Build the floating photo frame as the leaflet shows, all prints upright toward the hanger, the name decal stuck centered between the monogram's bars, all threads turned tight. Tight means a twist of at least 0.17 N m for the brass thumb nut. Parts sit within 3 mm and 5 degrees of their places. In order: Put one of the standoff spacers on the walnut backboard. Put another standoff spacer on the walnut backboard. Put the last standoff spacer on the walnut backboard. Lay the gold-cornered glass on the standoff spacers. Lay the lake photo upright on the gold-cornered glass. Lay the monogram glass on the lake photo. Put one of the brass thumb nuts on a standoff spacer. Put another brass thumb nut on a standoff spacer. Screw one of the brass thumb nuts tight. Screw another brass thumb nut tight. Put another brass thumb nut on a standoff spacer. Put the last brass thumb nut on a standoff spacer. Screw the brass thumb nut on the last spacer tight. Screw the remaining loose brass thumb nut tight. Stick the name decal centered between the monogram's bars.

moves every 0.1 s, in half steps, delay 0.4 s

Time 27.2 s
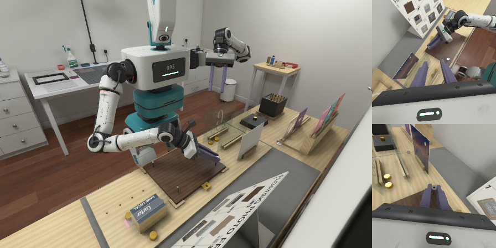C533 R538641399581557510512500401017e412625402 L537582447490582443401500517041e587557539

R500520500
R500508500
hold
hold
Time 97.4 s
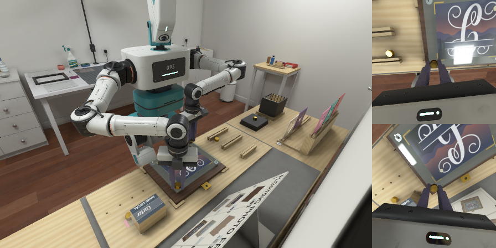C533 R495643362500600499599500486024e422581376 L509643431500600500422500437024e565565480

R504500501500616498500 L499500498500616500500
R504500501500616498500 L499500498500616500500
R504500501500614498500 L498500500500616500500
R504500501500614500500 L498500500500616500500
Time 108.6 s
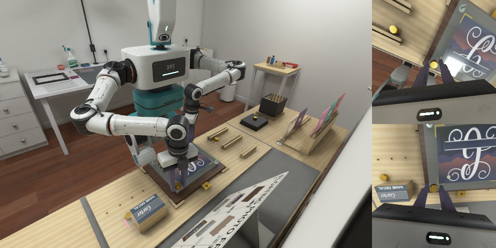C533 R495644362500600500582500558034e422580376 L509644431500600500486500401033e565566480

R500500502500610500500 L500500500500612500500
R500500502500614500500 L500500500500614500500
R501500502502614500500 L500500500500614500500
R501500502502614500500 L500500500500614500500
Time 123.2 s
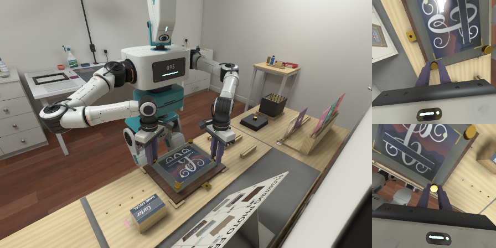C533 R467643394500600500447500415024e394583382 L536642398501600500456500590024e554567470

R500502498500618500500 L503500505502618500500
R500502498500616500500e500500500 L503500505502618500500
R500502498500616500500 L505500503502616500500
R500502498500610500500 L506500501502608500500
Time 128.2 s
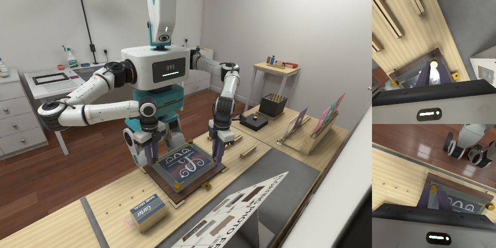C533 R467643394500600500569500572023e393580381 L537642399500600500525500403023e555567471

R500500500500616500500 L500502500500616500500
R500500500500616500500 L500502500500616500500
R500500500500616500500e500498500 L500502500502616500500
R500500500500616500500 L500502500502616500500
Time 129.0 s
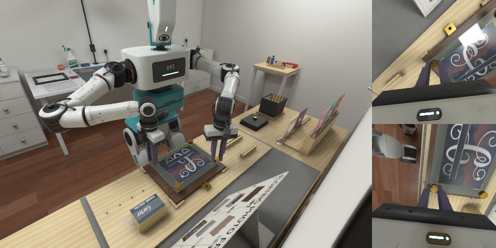C533 R467643394500600500558500418023e393582382 L537643399501600501400501494023e555568471

R500500500500616500500 L498502500500616500500
R500500500502616500500 L498502500500616502500
R500500500502616500500e498500500 L498502500501616502500
R500500500500616500500 L498502500502616500500
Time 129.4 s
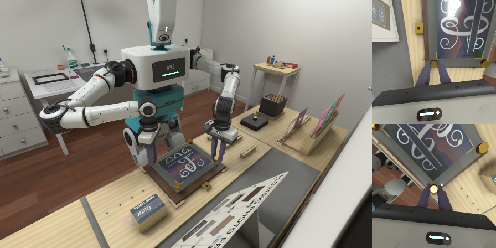C533 R467643394500600500474500403023e393583382 L537643399501600500432500573023e556568471

R500500500500616500500 L500502500500616500500
R500500500500614500500 L500502500502616500500
R500500500500614500500 L500502500502616500500
R500500500500616500500 L498502500500616500500
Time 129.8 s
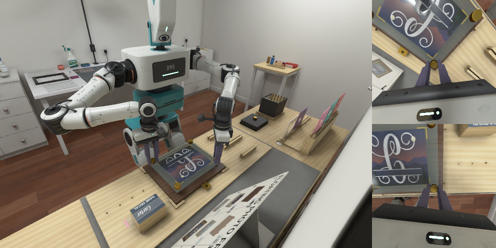C533 R467643394500600500409500459023e394584382 L537643399500600500513500599023e556569471

R500500500500616500500 L500502500500616500500
R500500500500608500500e500500500 L500502500500608500500
R500500500500568500500 L500502500500566500500
R500500500500524500500 L500502500500524500500
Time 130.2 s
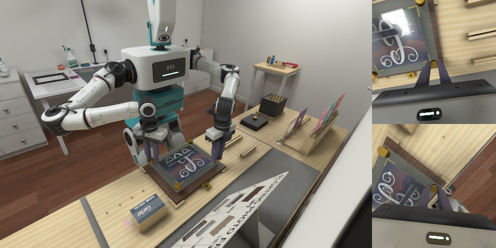C533 R467643394500600500410500543023e394586382 L537643399500600500585500553023e555569471

hold
hold
R500500500500496500511 L500502500500494500510
R500500500500484500500 L500502500500484500500
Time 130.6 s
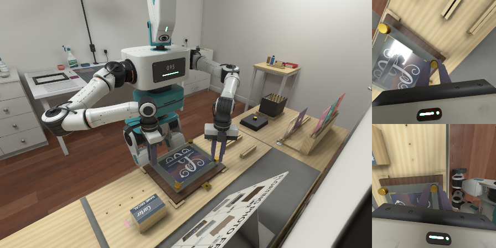C533 R467643394500600500453500588023e394586383 L537643399500600500600500493023e556569471

R500500500500446500500 L500502500500444500500
R500500500500406500500 L500502500500404500500
R500500500500388500500 L500498500500386500500
R500500500500384500500 L500498500500384500500
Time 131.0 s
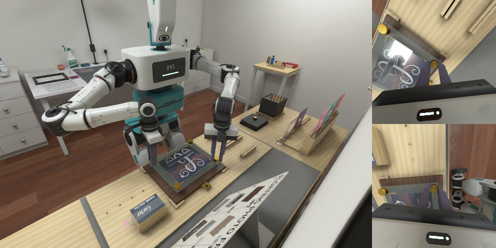C533 R467643394500600500451500587023e394586383 L537643399500600500600500495023e556569471

R500500500500384500500 L500500500500384500500
R500500500500384500500 L500500500500384500500
R500500500500384500500 L500500500500384500500
R500500500500384498500e496488499 L500500500499384498500
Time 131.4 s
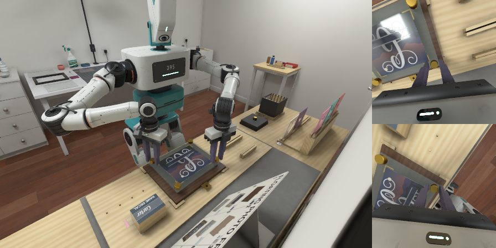C533 R467644394500600500406500535034e394586383 L537643399500600501579500561033e555569471

R500500500500384498500 L500500500499384498500
R500500500500384500500 L500500500500384500500
R500502500500384500500 L500500500500384502500
R500500500500386500500 L500500500500384500500
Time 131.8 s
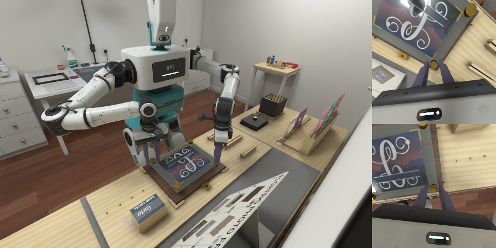C533 R467644394500600500413500450034e394585382 L537643399500600501503499600033e555569471

R500498500500386500500 L500500500500384500500
R502500500500384500500 L500500500498384500500e502490499
R500500500500384498500e498490500 L500500500499382498500
R500500500500384500500 L500498500500384498500
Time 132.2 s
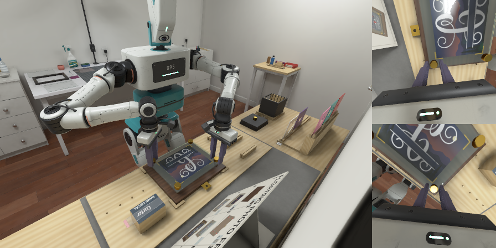C533 R467644394500600500484500401034e393583382 L537643399500600501425500566033e555569471

R500500500500384500500 L498500500500384500500
R500502500500384500500 L500502500500384500500
R500500498500384500500 L502500500498384500500
R500500500500384500500 L500498500498384500500
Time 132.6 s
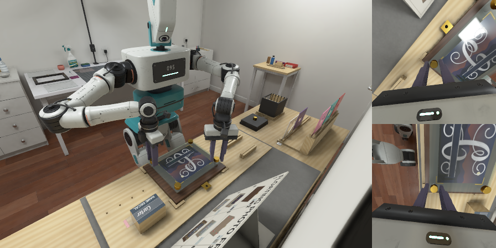C533 R467643394500600500565500424034e393582382 L537643399501600500401501483033e555567471

R500500500500386500500 L500500500500384500500
R500500500500386500500 L500500500500384500500
R500500500500384500500e499488498 L500500500500384500500
R500500500500384500500 L500500500500384500500
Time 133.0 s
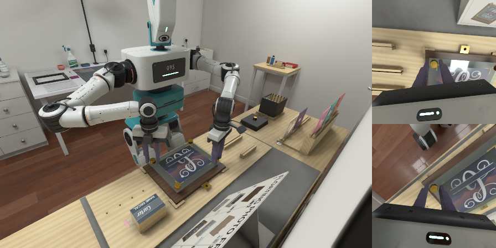C533 R467644394500600500600500503034e393582382 L537643399500600500450500413033e555567471

R500500500500384500500 L500500500500384500500
R500500500500392500466 L500500500500392500466
R500500500500438500500 L500500500500436500500
R500500500500492500500 L500500500500492500500
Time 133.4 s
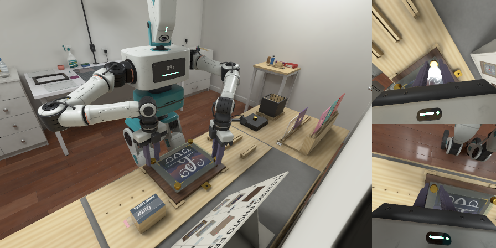C533 R467644394500600500562500579034e393580381 L537643399500600500536500407033e556566471

R498500500500550500500 L500500500502550500500
R498500500500594500500 L500500500502594500500
R498500500500612500500 L500500500500614500500
R500500500500616500500 L500500500500616500500
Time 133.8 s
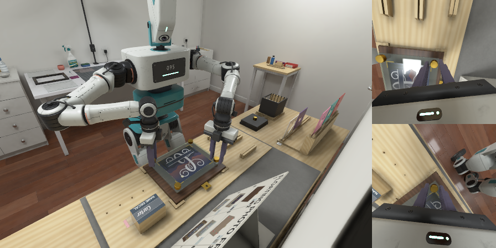C533 R467644394500600500507500600034e393580381 L537643399500600500582500443033e555566471

R500500500500616500500 L500500500500616500500
R500500502500616500500 L500500500502616500500
R500500502502616500500e500498500 L500500500502616500500
R500500502502616500500 L500500500500616500500
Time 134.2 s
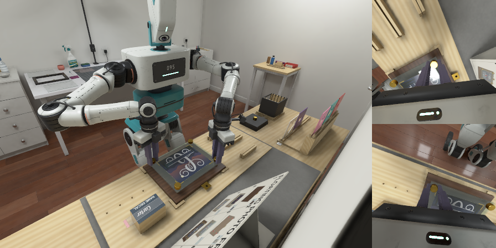C533 R467644394500600500569500573023e393580381 L537643399501600500527500404023e555566471

R500500502500616500500 L500500500500616500500
R500500500500616500500 L500500500502616500500
R500500500502616500500 L500500500502616500500
R502500500502616500500 L500500500500616500500
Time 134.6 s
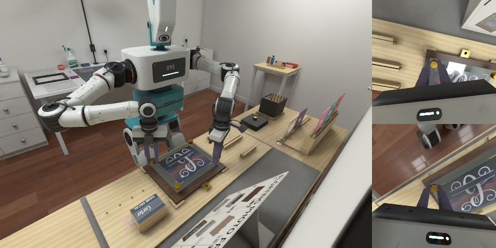C533 R467644394500600500600500493023e393581382 L537643399501600500443501418023e555567471

R502500500500616500500 L500500500500616502500
R502500500500616500500 L498500500501616502500
R502500500500616500500 L498500500502616500500
R502500500500616500500e502498499 L498500500501614502500
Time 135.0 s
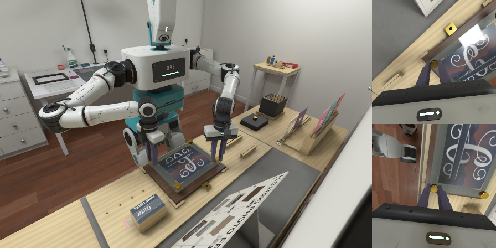C533 R467644394500600500558500418023e393582382 L537643399501600500400501492023e555567471

R502500500500616500500 L498500500501616502500
R502500499500616500500 L498500500501616502500
R502500499500616500500 L498500500501616502500
R502500499500616500500 L498500500502616500500
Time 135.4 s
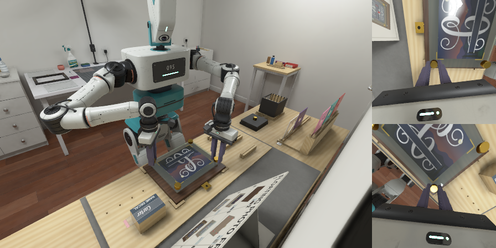C533 R467644394500600500474500403023e393584382 L537643399501600500430500572023e555568471

R500500498500616500500 L498500500502616500500
R500500498500616500500 L498500500502616500500
R500500498500616500500 L500500500502616500500
R500500498500616500500 L500500500502616500500
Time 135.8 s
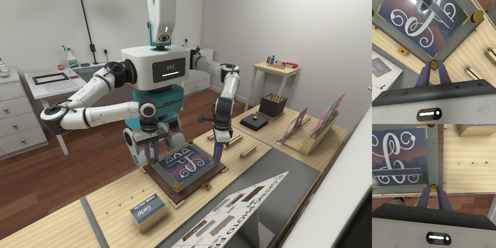C533 R467644394500600500409500459023e394584382 L537643399501600500511500599023e556569471

R500500498500616500500e502500500 L500500500502616500500
R500500498500608502500 L500500500500608500500
R499500498500568502500 L500500500500566500500
L500500500500522500500
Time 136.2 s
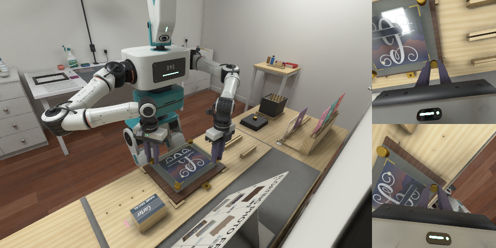C533 R467644394500600500410500544023e393586383 L537643399500600500584500555023e556569471

L500500500500504500500
R498500500500500500500
hold
R498500500500498500511 L500500500500500500511
